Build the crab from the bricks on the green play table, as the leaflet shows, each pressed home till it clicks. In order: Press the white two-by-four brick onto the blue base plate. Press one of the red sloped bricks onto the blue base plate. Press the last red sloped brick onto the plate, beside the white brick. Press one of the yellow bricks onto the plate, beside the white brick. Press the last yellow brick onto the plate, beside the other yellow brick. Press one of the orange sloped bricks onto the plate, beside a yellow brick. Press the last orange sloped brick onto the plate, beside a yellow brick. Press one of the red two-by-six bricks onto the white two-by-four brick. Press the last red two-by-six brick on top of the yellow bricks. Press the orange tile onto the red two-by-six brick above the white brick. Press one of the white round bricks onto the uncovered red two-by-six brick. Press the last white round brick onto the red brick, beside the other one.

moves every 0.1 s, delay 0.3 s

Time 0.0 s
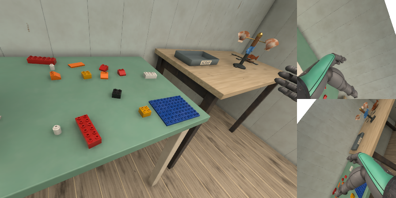C536 R584513309409490541540510591096t515488623i521606624m504606625r487607622l472604602e601586219 L439459303542483589589487456096t515512623i521394624m504394625r487393622l472396602e398536242 E473513

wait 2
Li501500500r500511501l500502501
Li502500500m501500500r500542494l502524507
Li502500500m502500500r502563467l506554496
Lr503550448l507561468
Ll505538455
Ll501511465
Ll500500486
Li500502501r500499495l500499494
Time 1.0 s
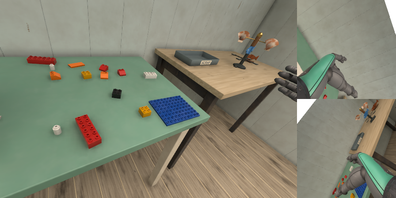C536 R584513309409490541540510591096t515488623i521606624m504606625r487607622l472604602e601586219 L439459303542483589589487456096t515512623i523395624m506394625r489457590l477451597e398536242 E473513

R499500501501500499500 L501501500499500501500t500494501i500509501m500506500
R498500503501500497500 L502504502498501502500t500489501i500514501m500512500
R495501507502501494500 L505510504496503505500t500488501i501512500m500512500r500500499
R492502511504501491500 L507516507494504508500t500487500i501510500m500512500
R489503516506502488500 L510522509492506511500t500488500i500504500m500512500
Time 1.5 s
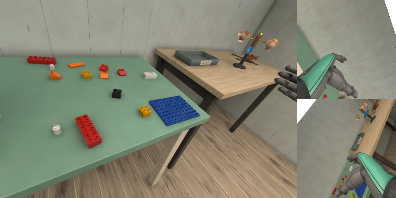C536 R584513309409491541540509591096t515488623i521606624m504606625r487607622l472604602e601586219 L439459303542484589589487456096t515511623i523398625m506395625r490460567l478462560e398536242 E473513

R487504519507502485500 L512526511490507513500t500494500i500504500m500505500
R486504521508502483500 L513528512489507514500t500495500i500504500m500505500
R485504521508502483500 L513528512489507515500t500496500i500501500m500502500
R485504521508503483500 L514529513489507515500t501485499i499505500m500508499r500500498l501499498e497501496
R485504521508503483500 L514529513489508515500t500496500i500502500m500502500r500500499l500499500e497499497
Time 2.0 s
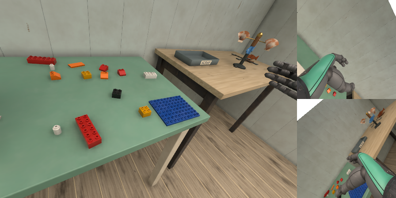C536 R579515315409504542542495591096t515488623i521606624m504606625r487607622l472604602e604584222 L443469307551501586586495449063t515492624i524413626m506414625r490460566l479461560e397539240 E473513

R485504521508502483500 L514528512489508514500t500503500i500501500m501499500r500500501
R485505521508502483500 L514529512489507514500r500500501l500500501
R485504521508503483500 L515528513489507515500
R485504520508503483500 L515528513489508515500
R485505520508503483500 L514528513489508515500
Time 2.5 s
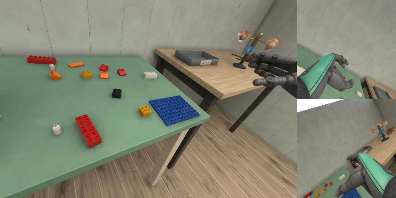C536 R572518327415525547539469587096t515488623i521606624m504606625r487607622l472604602e609580228 L451485313557531576578507438052t515485624i524417626m506418625r490460565l479461559e396540239 E473513

R485505521508502483500e510484511 L514529513489507514500
R484505521508502483500e510483513 L515529513489507514500
R484504520508502483500e509483515 L516528513489507515500
R484506520508503484500e508485515 L515529513489507515500
R484505521508503484500e507485517 L516528513489507514500
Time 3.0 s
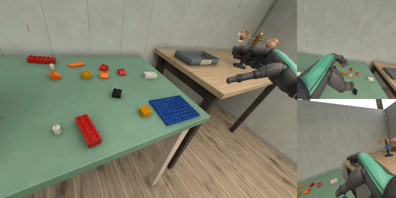C536 R565522338428542555530447579096t515488623i521606624m504606625r487607622l472604602e614573234 L458501319554559560567513427057t515489624i524417626m507417625r490460566l479461560e398539242 E473513

R484505521508502483500 L516530513489507514500
R485504520508502483500 L516529514489507515500
R485505520508502483500 L516529514489507515500
R484506520508503483500 L516529513489507514500
R484505520508502483500 L516529513489508514500
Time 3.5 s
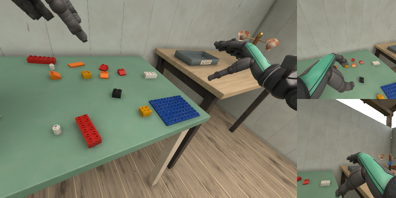C536 R557525350445554564514430570096t515488623i521606624m504606625r487607622l472604602e619564243 L466517325542582540553514416057t515489624i524417626m507417625r490460566l479461560e404535247 E473513

R485505520508502484500 L516530514489508514500
R487505517507502486500 L516529514490507514500e521491513
R489504514506502488500 L516529513490507514500
R492502510504501491500 L514525511491506513500
R495501507503501494500 L513522509493505511500
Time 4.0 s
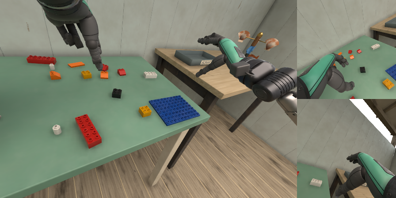C536 R550528361465558573493420560096t515488623i521606624m504606625r487607622l472604602e620556253 L474533331522596517537508408057t515489624i524417626m507417625r490460566l479461560e414532254 E473513

R497501503 L509516507495504508500
L506510504497503505500
L503505502498501502500
hold
L500500500500500500500
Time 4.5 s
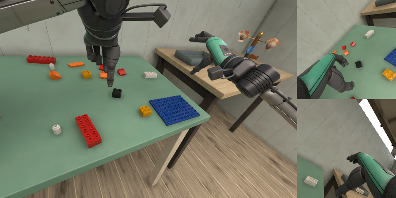C536 R547529366475557578483418555096t515488623i521606624m504606625r487607622l472604602e620550258 L480546336502600502527501404057t515489624i524417626m507417625r490460566l479461560e425529259 E473513

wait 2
R500498500 L500498499
R501493499e500497499 L500493499e503499499
R501485498501500500500e499493499 L501485499501500500500e507496497
R501478497e498487498 L502477498e511490494
R501474497e498482498 L501473498501500501500e512484492
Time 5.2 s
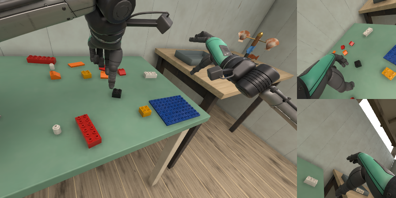C536 R547529366475557578483418555096t515488623i521606624m504606625r487607622l472604602e620550259 L481547337500600500526500403057t515489624i524417626m507417625r490460566l479461560e426529260 E473513

R501470498e498477499 L500470499e513480492
R500473499500500500500e498477499 L500473499e512480492
R499476500e498478499 L500475500e511480492
R499479500e498479498 L500479500e509480492
R500480500e498480498 L500480500e509480492
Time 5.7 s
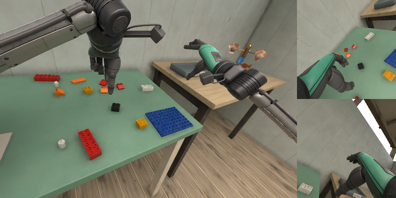C533 R543531372474556578482417553096t515488623i521606624m504606625r487607622l472604602e616557266 L477549342499600501527501404057t515489624i524417626m507417625r490460566l479461560e429537263 E473513

R500480500e497481498 L500479500e509480492
R500480500e497482497 L500480500e509480492
R500479500e496482498 L500480500e509480492
R499480500e495484498 L500480500e509480492
R499482500e495485498 L500481500e509480492
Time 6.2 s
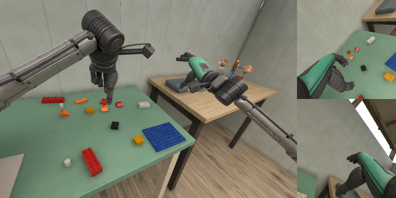C528 R538535380473556578482417553096t515488623i521606624m504606625r487607622l472604602e611562275 L473554349499600501528501404057t515489624i524417626m507417625r490460566l479461560e431542265 E473513

R499483500e494486497 L500482501e509480493
R499482500e494486498 L500482501e510481493
R499482501e492488498 L500482501500500499500e511482493
R499485501499499499500e491489497 L499485501e512484493
R499491501e491493496 L499490501e511488494
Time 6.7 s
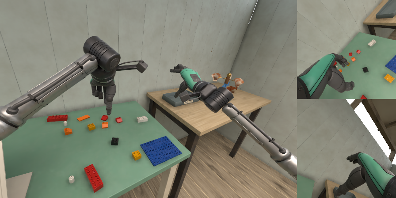C525 R534541388472556578481417553096t515488623i521606624m504606625r487607622l472604602e605569282 L469559356499600501529501404057t515489624i524417626m507417625r490460566l479461560e432547268 E473513

R499498500e492500497 L499498500e508497497
L500502500499500500500e505503500
R500501501
hold
hold
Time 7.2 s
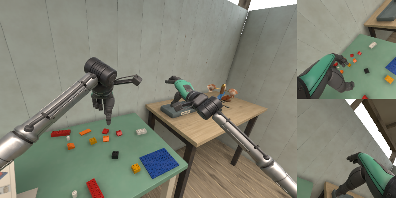C522 R530548395472557577480418553096t515488623i521606624m504606625r487607622l472604602e598577287 L465566362500600501529501404057t515489624i524417626m507417625r490460566l479461560e435553270 E473513

hold
B502496501
B507489502
B514480503
B519471505
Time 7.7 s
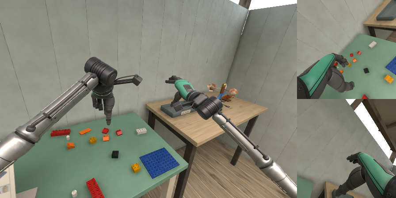C522 R530547394472557577480418554096t515488623i521606624m504606625r487607622l472604602e598577286 L465566362500600500529500404057t515489624i524417626m507417625r490460566l479461560e436553270 E473513

B524463507
B529457508
B533451508
B536447509
B538443510
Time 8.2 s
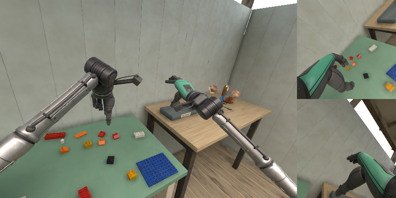C522 R530547394472557577480418554096t515488623i521606624m504606625r487607622l472604602e599577287 L465565362500600500529500404057t515489624i524417626m507417625r490460566l479461560e436553270 E473513

B540442511
B540441511
B539442510
B537444510
B535448509
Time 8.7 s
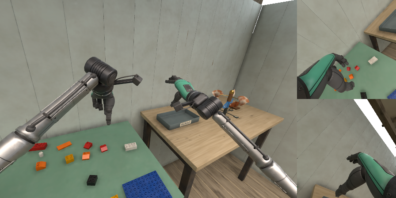C522 R530547394472557577480418554096t515488623i521606624m504606625r487607622l472604602e598577286 L465565362500600500529500404057t515489624i524417626m507417625r490460566l479461560e436553270 E473513

B532453509
B528459507
B523466506
B517474504
B511482503
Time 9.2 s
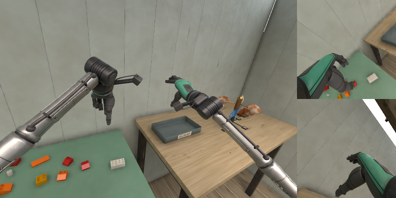C522 R530547394472557577480418554096t515488623i521606624m504606625r487607622l472604602e598577286 L465566362500600500529500404057t515489624i524417626m507417625r490460566l479461560e435553269 E473513

B506491502
hold
hold
hold
hold
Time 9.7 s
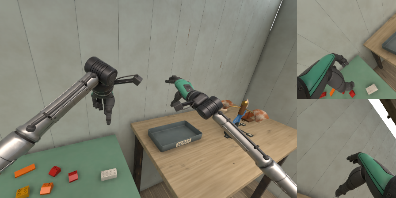C522 R530547394471557577480418554096t515488623i521606624m504606625r487607622l472604602e598577286 L465566362500600499529500404057t515489624i524417626m507417625r490460566l479461560e435552269 E473513

hold
E504504
E521524
E548555
E576586
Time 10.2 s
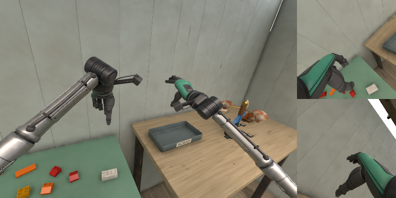C522 R530547394472557577480418554096t515488623i521606624m504606625r487607622l472604602e598577286 L465565362500600500529500404057t515489624i524417626m507417625r490460566l479461560e436553270 E473513

E590602
E585596
E562570
hold
hold
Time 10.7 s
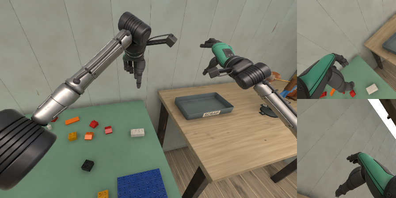C539 R570541383491557582494418557096t515488623i521606624m504606625r487607622l472604602e610571262 L499559368500600500505500400057t515489624i524417626m507417625r490460566l479461560e448546286 E488529

hold
hold
hold
hold
L500504498
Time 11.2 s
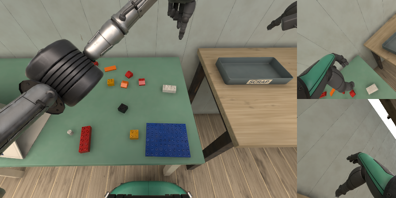C553 R601536368509557582506418557096t515488623i521606624m504606625r487607622l472604602e614566241 L529554367500600500484500401057t515489624i524417626m507417625r490460566l479461560e461541298 E500543

L500511496e493505501
L500522493e486508502
L500531491e481509502
L499542488e478512501
L499548485e480519498
L499552484e484526495
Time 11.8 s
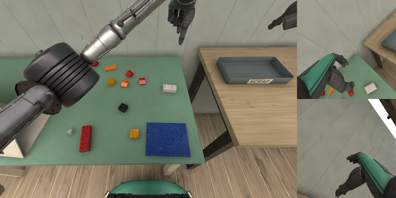C553 R601536368509557582506418557096t515488623i521606624m504606625r487607622l472604602e614566241 L529560365500600500484500401057t515489624i524417626m507417625r490460566l479461560e458543299 E500543

L500552485e488529493
L500550486e491527492
L500548486e493524491
L500543489
L500537490
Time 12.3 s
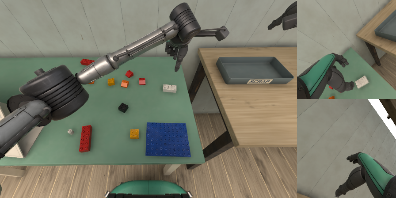C553 R601536368509557582506418557096t515488623i521606624m504606625r487607622l472604602e614566241 L528586358500600500484500401057t515489624i524417626m507417625r490460566l479461560e449554297 E500543

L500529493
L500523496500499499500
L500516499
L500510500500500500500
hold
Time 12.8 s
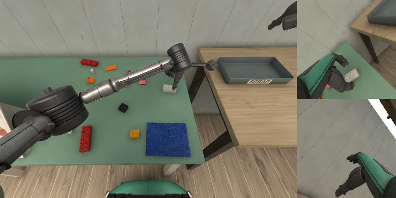C553 R601536368509557582506418557096t515488623i521606624m504606625r487607622l472604602e614566241 L528605353500600500484500401057t515489624i524417626m507417625r490460566l479461560e447564293 E500543

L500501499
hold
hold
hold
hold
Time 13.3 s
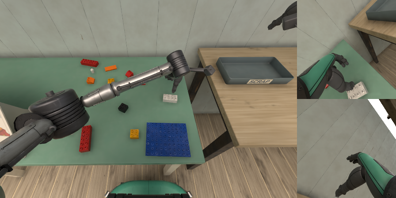C553 R601536368509557582506418557096t515488623i521606624m504606625r487607622l472604602e614566241 L528609353500600500484500401057t515489624i524417626m507417625r490460566l479461560e447566292 E500543

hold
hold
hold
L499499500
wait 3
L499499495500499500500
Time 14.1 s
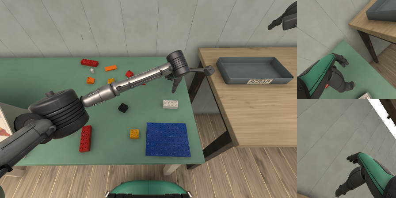C553 R601536368509557582506418557096t515488623i521606624m504606625r487607622l472604602e614566241 L528609353500600500484500401057t515489624i524417626m507417625r490460566l479461560e447566292 E500543

L497498489
L495498480500498500500
L494498473500497500500e487506497
L493498469500496500500e487506496
L493498469500496500500e489507496
L494498474
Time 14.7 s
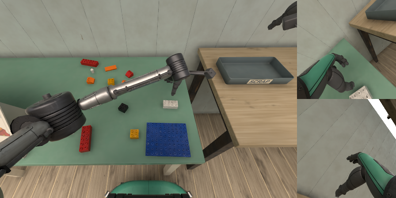C553 R601536368509557582506418557096t515488623i521606624m504606625r487607622l472604602e614566241 L527609348500600500487500401057t515489624i524417626m507417625r490460566l479461560e444568291 E500543

L496498479499498500500
L497498486
L498499491
L499500496500499501500
hold
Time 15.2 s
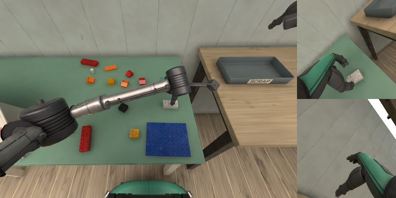C553 R601536367509557582506418557096t515488623i521606624m504606625r487607622l472604602e614566241 L524607334501600500492500400057t515489624i524417626m507417625r490460566l479461560e439571289 E500543

hold
L500499500
hold
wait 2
L501504500t500494500i500505500m500505500
L501508500
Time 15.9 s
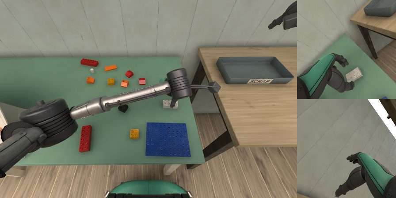C553 R601536368509557582506418557096t515488623i521606624m504606625r487607622l472604602e614566241 L523607333500600500493500400057t515489624i524417626m507417625r490460566l479461560e438572289 E500543

L501512500m500505500
L501513500t500496500i500505500m500505500
L501514499t500496500i500506500m500505500
L500512499m500505500
L500508500t500496500i500506500m500505500
L500505500t500496500i500506500m500505500
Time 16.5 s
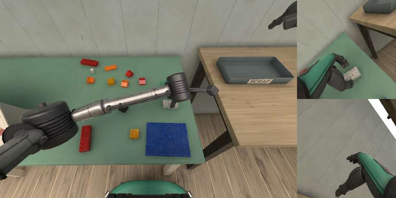C553 R601536368509557582506418557096t515488623i521606624m504606625r487607622l472604602e614566241 L524612333500600500493500400046t515483624i524422626m507423625r490460566l479461560e439573288 E500543

Lt500496500i500506500m500505500
Lt500496500i500506500m500505500
Lt500496500i500506500m500505500
Lt500501500i500501500m500505500
Lt500492498i499505498m499503498l500500499
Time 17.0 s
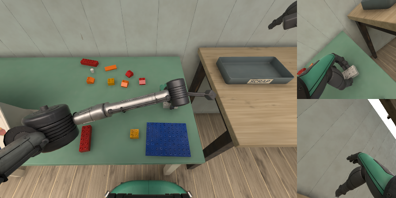C553 R601536368509557582506418557096t515488623i521606624m504606625r487607622l472604602e614566241 L524616333500600500493500400031t515478624i524432626m507431625r490460566l479461560e439574287 E500543

Lt502477493i498511496m499508496r500500497l500500498
Lt503464487i498517494m499513494l501500497
L500495500t504463486i498518494m499515494r500500497
L499489498i498519493m499516493r500500497l501499497
L498482492r500500497
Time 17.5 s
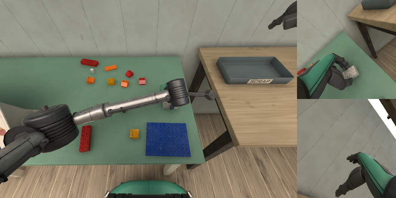C553 R601536368509557582506418557096t515488623i521606624m504606625r487607622l472604602e614566241 L524616333500600500493500400027t515477624i523435625m506434625r490460565l479461559e439574287 E500543

L497479483r500500497l500500498e495495502
L496480469r500500497l500500498e493498500
L494485458e492503496
L493492453499499500500r500499497l500499498e493509493
L493496455e495509492
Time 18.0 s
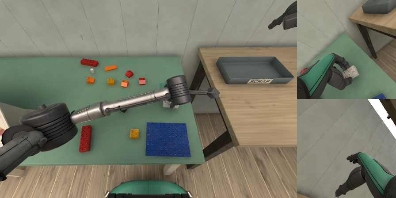C553 R601536368509557582506418557096t515488623i521606624m504606625r487607622l472604602e614566240 L523610329500600500493500400025t515475624i524435625m506434625r490460560l479460555e438573287 E500543

L494502460e496510492
L495506467r499499499l500499499e497509492
L497510475e498508493
L498511483
L499510490r500498499l500500499
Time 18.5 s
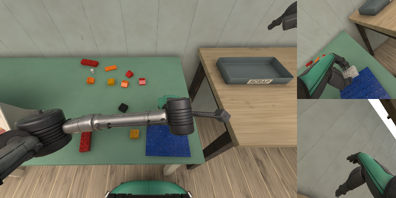C553 R601536368509557582506418557096t515488623i521606624m504606625r487607622l472604602e614566241 L520606308500600500494500400025t515475624i524435625m506434625r491459557l479459552e434577284 E500543

L500507496
L500504499
hold
hold
hold
